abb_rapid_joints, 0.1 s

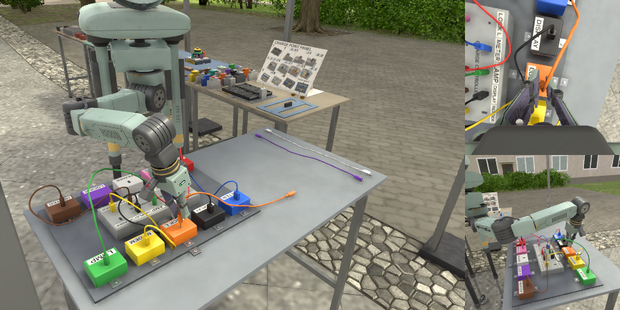R joints 44 97 -82 73 -70 99 93, 799 -14 93, -13 24 -96, 86 50 0, 11. Torso joints 618. Base. Camera 1501 -171 628, -82 34 -46, 37 93 3
MoveAbsJ [43.7,96.9,-81.6,73.2,-69.8,99.3,92.9], vmax, fine, tool0;
g_MoveTo 11.2;
Set_torso [618.1];
Set_base [0.0,0.0,0.0];

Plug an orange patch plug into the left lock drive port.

MoveAbsJ [43.5,96.7,-82.1,73.3,-70.3,99.0,92.9], vmax, fine, tool0;
g_MoveTo 6.5;
